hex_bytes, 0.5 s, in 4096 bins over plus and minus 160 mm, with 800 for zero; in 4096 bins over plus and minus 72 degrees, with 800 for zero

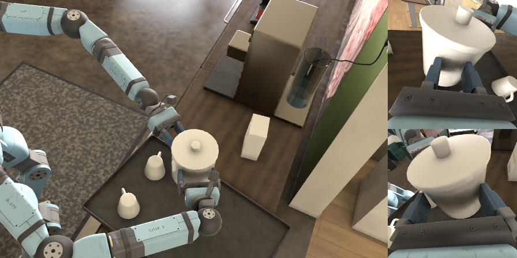R 119 1081 599, -15 24 96, 99 6 14, 94. L 59 1083 727, 63 20 -75, -76 -6 -65, 41. Camera 1225, 8 81 58, 99 -10 0

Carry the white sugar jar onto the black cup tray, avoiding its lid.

63D72B6ED80F8017FD0006B297091980A7FC7F4937
